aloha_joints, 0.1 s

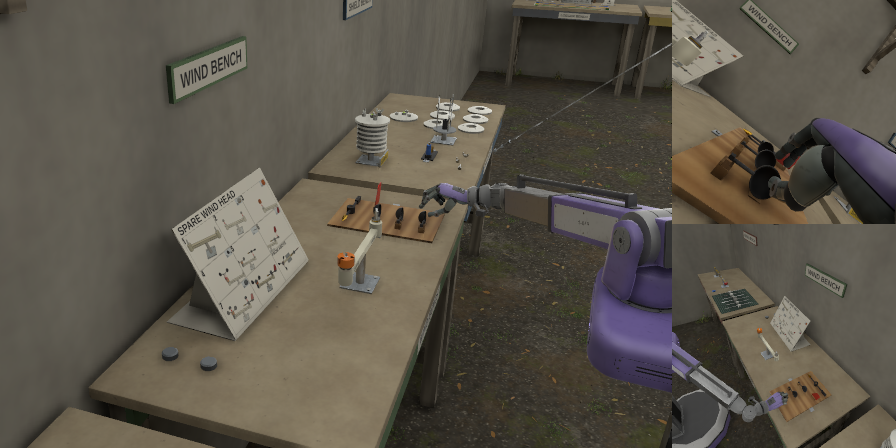R joints 56 73 241 88 -58 -103, 656 -538 61, 67 6 -74, 74 5 68, 23, tips 15 30 122, 24 69 123, 6 66 123, -8 31 78, -18 32 70. Torso joints 693. Base. Camera 226 1351 938, 33 -84 -44, -93 -38 2
[0.970, 1.277, 0.241, 1.536, -1.019, -1.794, 0.25, 0.015, 0.030, 0.122, 0.024, 0.069, 0.123, 0.006, 0.066, 0.123, -0.008, 0.031, 0.078, -0.018, 0.032, 0.070, 0.693, 0.000, 0.000, 0.000]

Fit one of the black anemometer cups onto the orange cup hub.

[0.957, 1.264, 0.251, 1.547, -1.010, -1.809, 0.14, 0.015, 0.035, 0.122, 0.024, 0.062, 0.123, 0.006, 0.061, 0.123, -0.008, 0.031, 0.077, -0.017, 0.032, 0.070, 0.693, 0.000, 0.000, 0.000]
